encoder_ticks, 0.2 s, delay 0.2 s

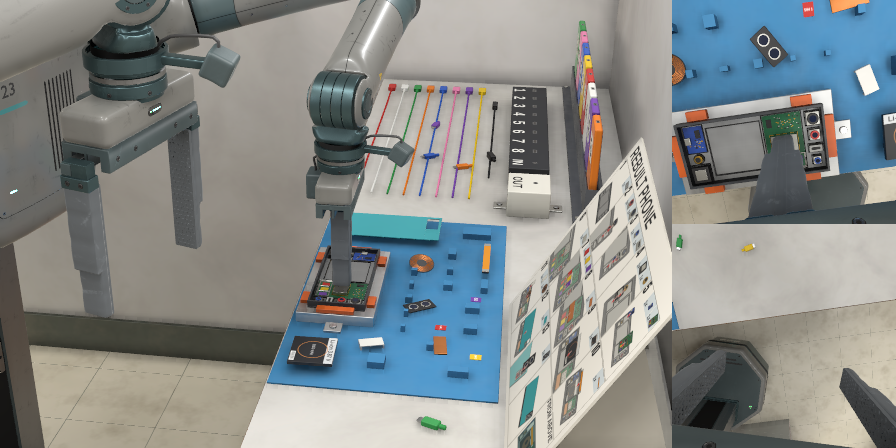R joints 120 54 -93 106 -66 106 -125, 524 -323 314, 0 0 -100, 0 -100 0, 128. L joints 107 39 -116 127 91 -70 101, 480 176 43, 0 0 -100, 28 -96 0, 0. Torso joints 620. Base. Camera 1047 -1011 768, -39 81 -44, 90 43 -1
3417,2664,993,3257,1292,3250,625,128,3262,2493,724,3488,3083,1251,3194,0,620,0,0,2048

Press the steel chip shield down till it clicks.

3418,2664,993,3256,1292,3251,625,128,3256,2488,710,3485,3071,1265,3197,0,619,0,0,2048
